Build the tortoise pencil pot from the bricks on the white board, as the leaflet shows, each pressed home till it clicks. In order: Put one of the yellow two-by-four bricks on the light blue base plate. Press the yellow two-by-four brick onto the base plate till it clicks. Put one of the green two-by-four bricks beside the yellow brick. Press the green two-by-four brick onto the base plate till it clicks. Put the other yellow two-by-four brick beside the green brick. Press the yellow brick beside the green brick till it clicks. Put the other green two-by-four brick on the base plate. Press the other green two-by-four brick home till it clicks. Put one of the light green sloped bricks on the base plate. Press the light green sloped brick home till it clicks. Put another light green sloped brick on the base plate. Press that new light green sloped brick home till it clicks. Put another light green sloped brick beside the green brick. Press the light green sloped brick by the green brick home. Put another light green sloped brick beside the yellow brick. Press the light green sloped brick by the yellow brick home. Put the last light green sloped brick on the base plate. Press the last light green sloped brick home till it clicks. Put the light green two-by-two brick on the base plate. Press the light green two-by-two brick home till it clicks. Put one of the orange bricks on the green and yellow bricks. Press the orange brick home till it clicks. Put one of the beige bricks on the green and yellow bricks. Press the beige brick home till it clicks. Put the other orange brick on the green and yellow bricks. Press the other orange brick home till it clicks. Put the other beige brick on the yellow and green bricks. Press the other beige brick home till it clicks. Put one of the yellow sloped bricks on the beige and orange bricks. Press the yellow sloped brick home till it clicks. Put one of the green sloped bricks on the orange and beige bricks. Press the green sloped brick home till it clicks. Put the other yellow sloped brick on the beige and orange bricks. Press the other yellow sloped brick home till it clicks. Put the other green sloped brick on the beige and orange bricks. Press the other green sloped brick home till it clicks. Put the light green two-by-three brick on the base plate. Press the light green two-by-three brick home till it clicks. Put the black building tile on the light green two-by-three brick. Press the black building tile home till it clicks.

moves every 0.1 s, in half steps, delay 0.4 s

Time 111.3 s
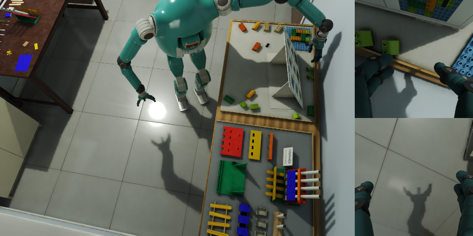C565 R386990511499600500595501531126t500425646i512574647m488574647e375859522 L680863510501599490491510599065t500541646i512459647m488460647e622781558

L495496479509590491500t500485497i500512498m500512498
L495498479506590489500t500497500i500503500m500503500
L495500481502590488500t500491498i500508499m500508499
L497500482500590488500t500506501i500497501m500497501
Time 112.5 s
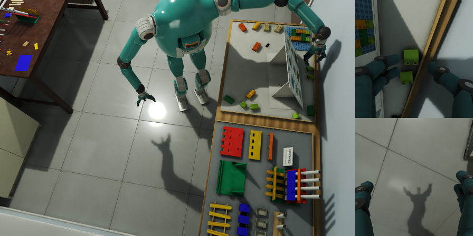C565 R386990511499600500595501531126t500425646i512574647m488574647e375859522 L678863498509599491599490494042t500530645i512471647m488471647e622782554

hold
L500504500
L500516500
L500528500502498500500
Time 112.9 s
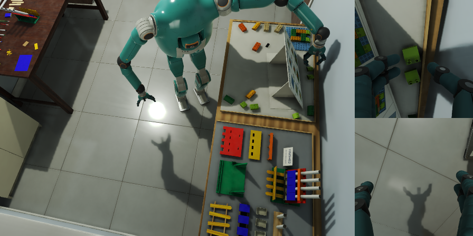C565 R386990511499600500595501531126t500425646i512574647m488574647e375859522 L678864497509599488597488477042t500530645i512471647m488471647e621782554

L502538502
L502540502
L500532500
L500522500
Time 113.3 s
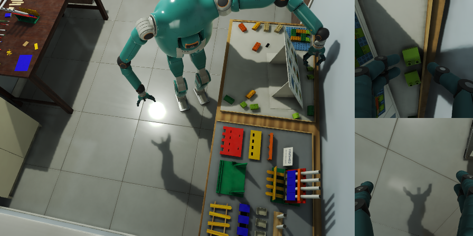C565 R386990511499600500595501531126t500425646i512574647m488574647e375859522 L678866497509599488597488477042t500530645i512471647m488471647e622783554

L500510500
L500504500
hold
hold
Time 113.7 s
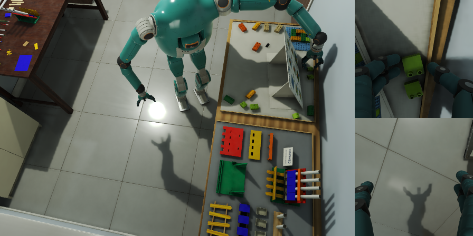C565 R386990511499600500595501531126t500425646i512574647m488574647e375859522 L678874497509599489597489478042t500530645i512471647m488471647e622786551

Lt500494500m500510500
Lm500512501
Lm500513501
Lm500514499
Lt500498500m500515498
Lt500496500m500516497
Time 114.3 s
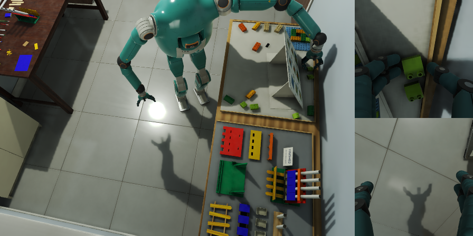C565 R386990511499600500595501531126t500425646i512574647m488574647e375859522 L678875497509599489597488478038t500528646i512471647m488474647e622787551

Lt500493499m500517495
Lt500489497m500517494
Lt500486496
Lt500482494
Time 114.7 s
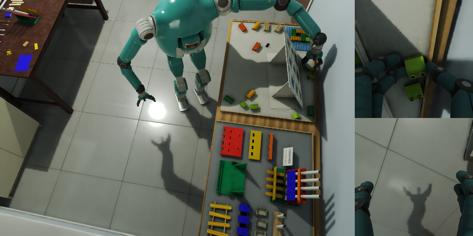C565 R386990511499600500595501531126t500425646i512574647m488574647e375859522 L678874497509599489597489478033t500527646i512471647m488484648e622787551

hold
hold
L497476505500496500500
L494448515500488500500
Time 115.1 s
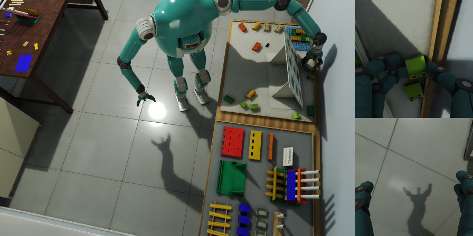C565 R386990511499600500595501531126t500425646i512574647m488574647e375859522 L678874497509599489597488478032t500527646i512471647m488485649e622787551

L487430546498474502500
L478432580499462504500
L471446605499452504500
L468464614499444504500
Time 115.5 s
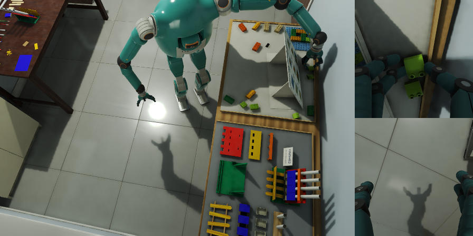C565 R386990511499600500595501531126t500425646i512574647m488574647e375859522 L678871498509599489597488480030t500524645i512471647m488483650e622786552

L467480620499438504500
L465488620499436504500
L465496620497436505500e459472591
L467504620497436505500e455476581
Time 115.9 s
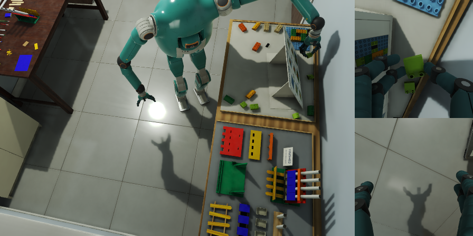C565 R386990511499600500595501531126t500425646i512574647m488574647e375859522 L673858516511599491599490510030t500524645i512471647m488482650e620775570

L467514620497438505500e454478572
L467522618499444504500e454478559
L469528608498454502500e461482548
L473534593498462502500
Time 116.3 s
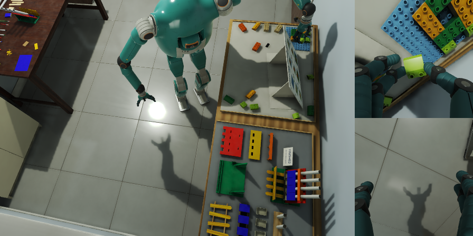C565 R386990511499600500595501531126t500425646i512574647m488574647e375859522 L666856542512599494583493555030t500524645i512471647m488482650e612767592

L483534565498474500500
L490532542500486500500
L495518519500494500500
L499506504
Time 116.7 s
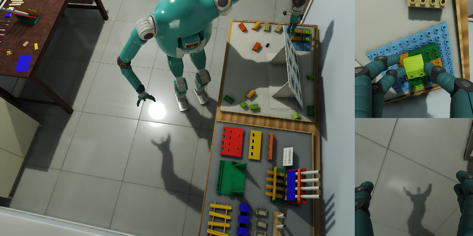C565 R386990511499600500595501531126t500425646i512574647m488574647e375859522 L659861566512599498557495582030t500524645i512471647m488482650e602762606

hold
hold
L498498498500504502500
L493500497498506502500
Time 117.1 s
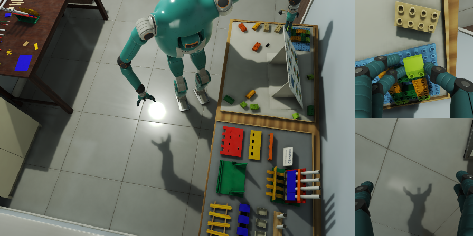C565 R386990511499600500595501531126t500425646i512574647m488574647e375859522 L657866574513599498548496588030t500524645i512471647m488482650e600761608

L495510497
L498522500
L502524500
L504518499
L504510497
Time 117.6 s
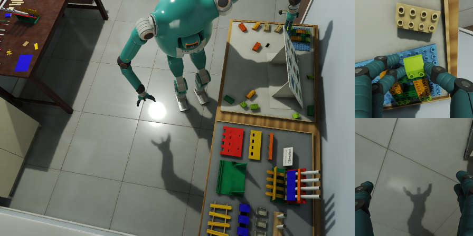C565 R386990511499600500595501531126t500425646i512574647m488574647e375859522 L656866574512599497550497587030t500524645i512471647m488482650e600762608

L502506500
L500504500
L500506500
L500506500
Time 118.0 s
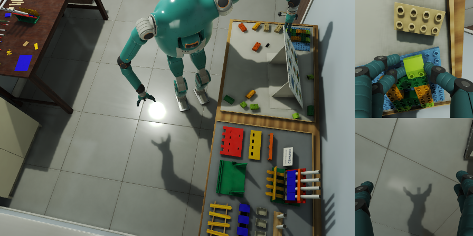C565 R386990511499600500595501531126t500425646i512574647m488574647e375859522 L656870574511599497550497586030t500524645i512471647m488482650e602763606

L500506500
hold
hold
L500506500t500501500m500515495
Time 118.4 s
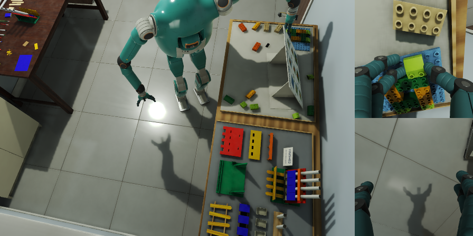C565 R386990511499600500595501531126t500425646i512574647m488574647e375859522 L657871574511599497550497586030t500524645i512471647m488482650e603763606

L500508500t500501500m500505499
L500506500i500499500m500499500
L500502502t500500499i500497500m500497500
L500498502t500501500i500496500m500496500e497504507
L500492500t500503500i500495500m500496500
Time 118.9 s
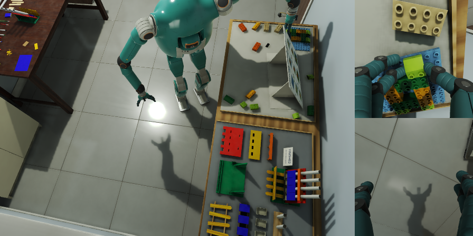C565 R386990511499600500595501531126t500425646i512574647m488574647e375859522 L657871574512599497550497586030t500524645i512471647m488482650e603763605

L500478500t500512501i500488500m500483498
L498468498t500515500i500486500m500478497
L496470488499500506500t500511500i500491500m500483497
L493478477496500513500t500506500i500498500m500491498
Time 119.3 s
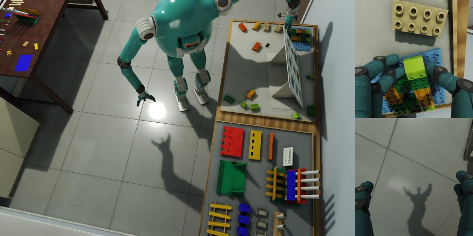C565 R386990511499600500595501531126t500425646i512574647m488574647e375859522 L657872574511599497550497586035t500526645i512469647m488480650e603764606

L489488465493502519500i500503500m500498499
L486494460491502522500i500504500
L489500469494500517500
L493506483498500510500
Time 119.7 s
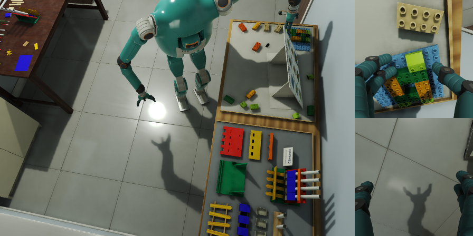C565 R386990511499600500595501531126t500425646i512574647m488574647e375859522 L656866573510599497550498586063t500539645i512456647m488462647e601762608

L497512494
L500516498
L500520500
L500522502e506512497
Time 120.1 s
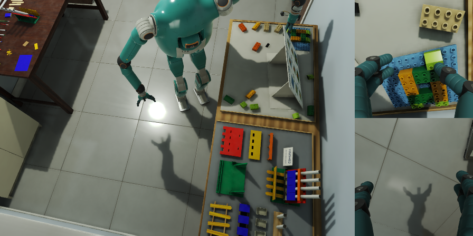C565 R386990511499600500595501531126t500425646i512574647m488574647e375859522 L653865565497600492550509586064t500541646i512459647m488460646e604765605

L500526502
L502526502
L500526500
Lt500504502
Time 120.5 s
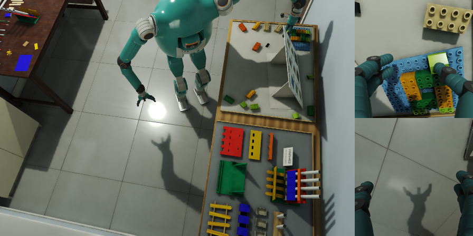C565 R386990511499600500595501531126t500425646i512574647m488574647e375859522 L653867565495600492550510586064t500541645i512460647m488460646e605766603

hold
Lt500506503
L500520498
L497508496t500507503
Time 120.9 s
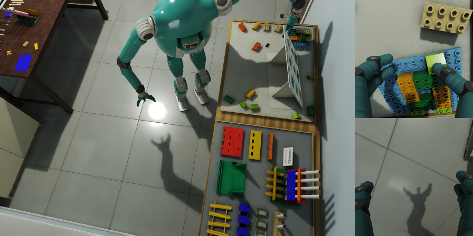C565 R385991511499600500595500531126t500425646i512574647m488574647e375859522 L653869565497600494550507586061t500538644i512460647m488460646e606766603

L497492496t500508502
L500474498493502505500t500507502
L500460500
L498470500t500499499
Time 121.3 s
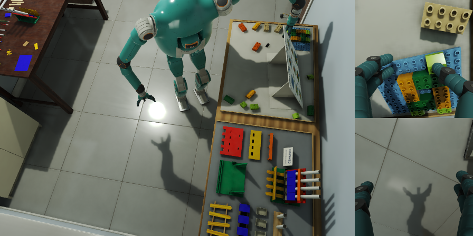C565 R386991511499600500595500531126t500425646i512574647m488574647e375859522 L653869565497600494550506586061t500538645i512460647m488460646e606766603

L498490500t500496499
hold
hold
Lt500499499
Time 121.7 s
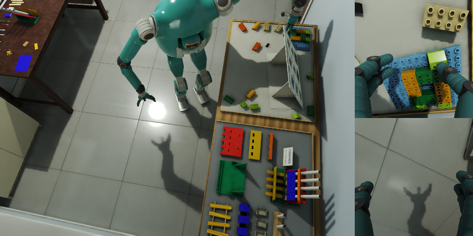C565 R386990511499600500595501531126t500425646i512574647m488574647e375859522 L653864565495600492551510586069t500546647i512460647m488460646e604765605

B508496501
B520489501
B528485502
B526486501
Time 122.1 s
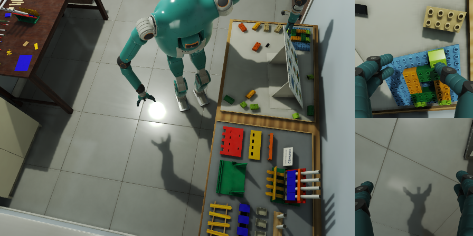C565 R386990511499600500595501531126t500425646i512574647m488574647e375859522 L653862565494599491550511586065t500542646i512460647m488460646e603765606

B515492501
hold
hold
hold
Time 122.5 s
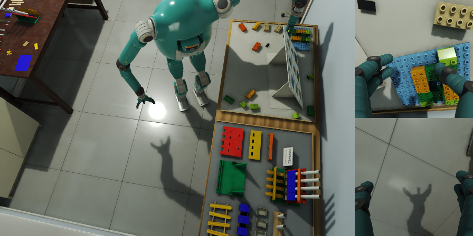C565 R385990503499600500595501531126t500425646i512574647m488574647e374859514 L652862558494599491550511586065t500541645i512460647m488460646e602765599

hold
hold
hold
hold
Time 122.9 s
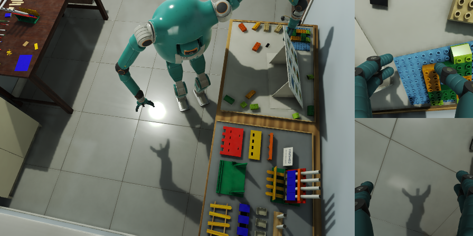C565 R384990499499600500595501531126t500425646i512574647m488574647e373859509 L651862554494599491550511586065t500541645i512460647m488460646e601765594

hold
hold
L525496494500506498500t500493500i500507500m500507500
L555490488502516498500t500497500i500502500m500502500
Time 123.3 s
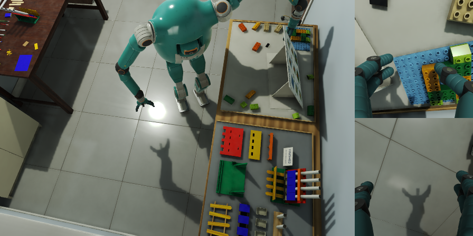C565 R384990499499600500595501531126t500425646i512574647m488574647e373859510 L651862554494599491550511586065t500541645i512460647m488460646e601765595

L578488466503528495500t500486498i500510498m500511499
L589490442505538493500t500495500i500505500m500505500
L581494421505546491500t500496500i500505500m500505500
L567496405502550490500t500497500i500503500m500503500
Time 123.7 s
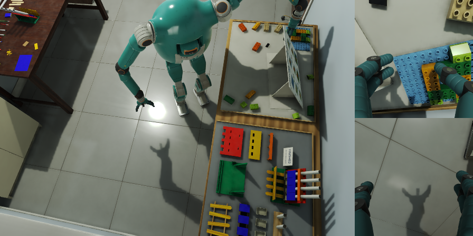C565 R384990499499600500595501531126t500425646i512574647m488574647e373859510 L653862553495599491551510585063t500540645i512461647m488461646e602765594

L547500396502554488500t500483496i500513498m500513498
L532504388502556486500t500496500i500503500m500503500
L521506386500556486500t500503502i500499501m500499501
L511506385500556486500t500509502
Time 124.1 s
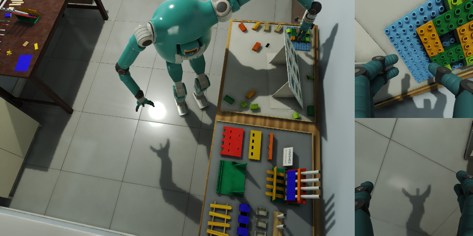C565 R384990499499600500595501531126t500425646i512574647m488574647e373859510 L670860542497600495572506569047t500532645i512468646m488468646e612770578

L503508384498554488500e508514428
L497510385496550488500t500502500i500499500m500499500
L492508390497544490500
L488510403497534492500
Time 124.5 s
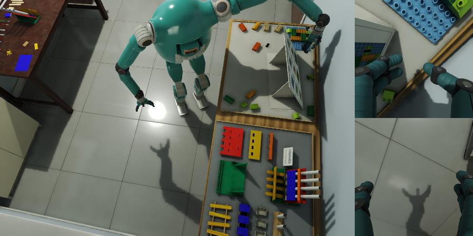C565 R384990499499600500595501531126t500425646i512574647m488574647e373859510 L678861519503600496594498534034t500525644i512473646m488474646e618775561

L491508425497524494500
L492506449497514496500
L496504476
L499502492500502500500
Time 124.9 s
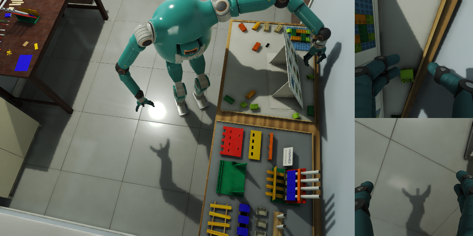C565 R384990499499600500595501531126t500425646i512574647m488574647e373859510 L678863494509599492600491497043t500531645i512471647m488471647e619779545

L500500500
hold
L500502500
L500514500
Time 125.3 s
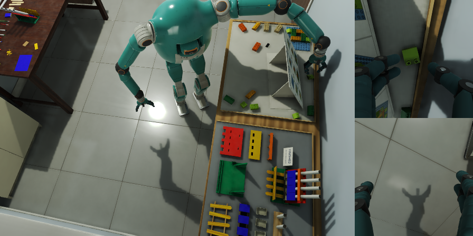C565 R384990499499600500595501531126t500425646i512574647m488574647e373859510 L676864482510599489598488485043t500531645i512471647m488471647e619781538

L500528500
L500536500
L500538500
L500532500
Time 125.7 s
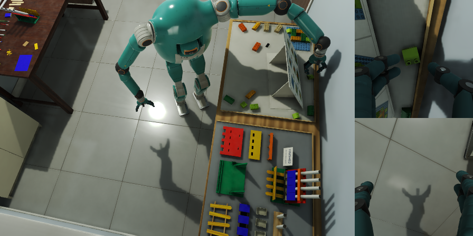C565 R384990499499600500595501531126t500425646i512574647m488574647e373859510 L676865482510599489598488485043t500531645i512471647m488471647e619782538

L500522500
L500512502
hold
L500500500
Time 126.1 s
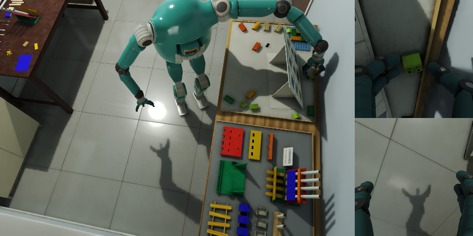C565 R384990499499600500595501531126t500425646i512574647m488574647e373859510 L676872482510599489598489485043t500531645i512471647m488471647e619785536

hold
Lt500493500m500510500
Lm500513501
Lm500513501
Lt500498500m500514499
Lt500498500m500515497
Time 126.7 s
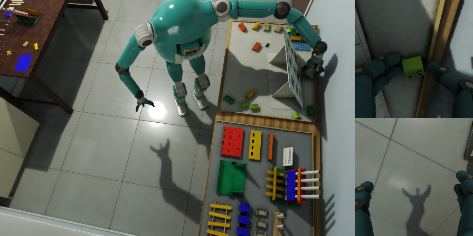C565 R384990499499600500595501531126t500425646i512574647m488574647e373859510 L676874482510599489598489485043t500531645i512471647m488471647e619787535

Lt500496500m500516496
Lt500494499
Lt500491498
Lt500489497
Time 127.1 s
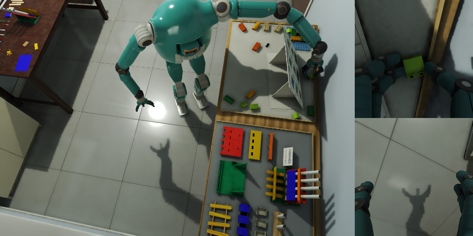C565 R384990499499600500595501531126t500425646i512574647m488574647e373859510 L676874482510599489598489485032t500526646i512471647m488481648e619787535

Lt500487496
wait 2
L501476506500496500500
L502450516500490500500
L511434547498478502500
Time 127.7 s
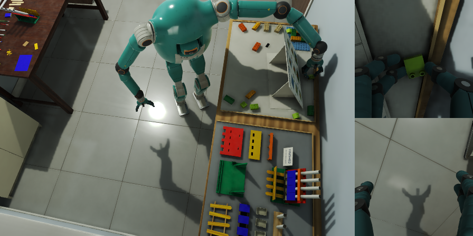C565 R384990499499600500595501531126t500425646i512574647m488574647e373859510 L676874482510599489598489485031t500525646i512471647m488483649e619787535

L518436578498468502500
L527446601498462502500
L533462610499458504500
L531476615499454504500
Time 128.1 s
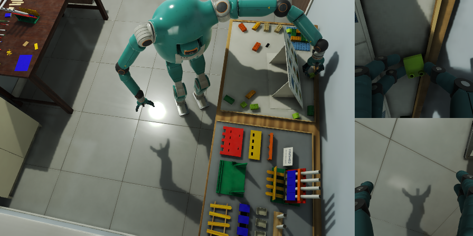C565 R384990499499600500595501531126t500425646i512574647m488574647e373859510 L676869484510599489599489488030t500524646i512471647m488482649e619783538

L522484618499450504500
L495492618499446504500
L466498612499444504500
L438502600498446502500e462478611
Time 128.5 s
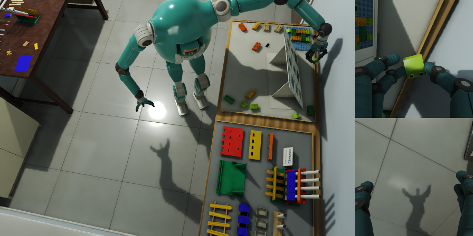C565 R384990499499600500595501531126t500425646i512574647m488574647e373859510 L682857503511599491598490515030t500524645i512471647m488482649e619777553

L418508589498448502500
L409516580496454503500
L408520578498458502500
L420526573498464502500e449482566
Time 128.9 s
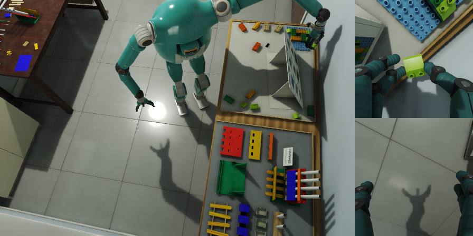C565 R384990499499600500595501531126t500425646i512574647m488574647e373859510 L681855528512599494585493552030t500524645i512471647m488482649e615772570

L437532566498470502500e459490549
L459534551498480502500
L479530533500488502500
L492518515500494502500
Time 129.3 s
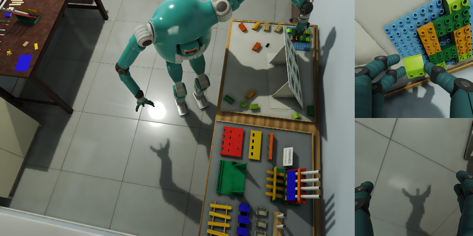C565 R384990499499600500595501531126t500425646i512574647m488574647e373859510 L663858547513599497562494578030t500524645i512471647m488482649e603766592

hold
hold
hold
hold
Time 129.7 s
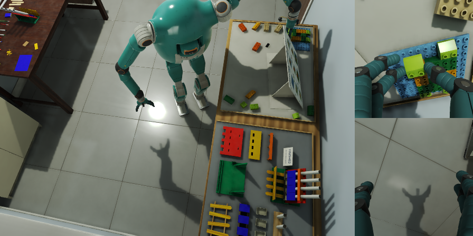C565 R384990499499600500595501531126t500425646i512574647m488574647e373859510 L653864558513599498549496587030t500524645i512471647m488482649e597765599

L502498500
hold
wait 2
L500502498502504500500
L497506496504506501500
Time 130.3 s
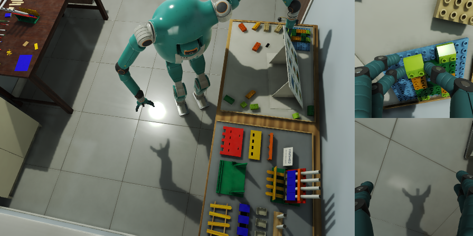C565 R384990499499600500595501531126t500425646i512574647m488574647e373859510 L653865559512599498548496588030t500524645i512471647m488482649e597765599

L500516498
L502524500500502500500
L502522500
L502516500
L504510499
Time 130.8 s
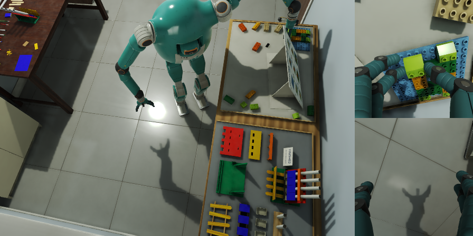C565 R384990499499600500595501531126t500425646i512574647m488574647e373859510 L653865558512599499550495587030t500524645i512471647m488482649e598765598

L502506500
L500506500
L500506500
L500506500
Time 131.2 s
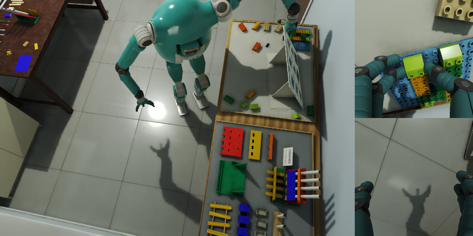C565 R384990499499600500595501531126t500425646i512574647m488574647e373859510 L653870558512599499551495586030t500524645i512471647m488482649e600766596

L500506500
hold
Lt500501500
hold
